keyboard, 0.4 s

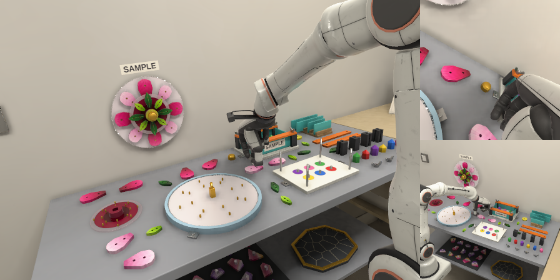R 102 390 806, 0 100 0, -20 1 98, 24, tips 23 34 154, 24 98 156, 9 62 106, -14 57 94, -30 55 85. Base. Camera 426, -4 34 94, 99 11 0

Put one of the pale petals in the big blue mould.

> a2 f10 w1 x1
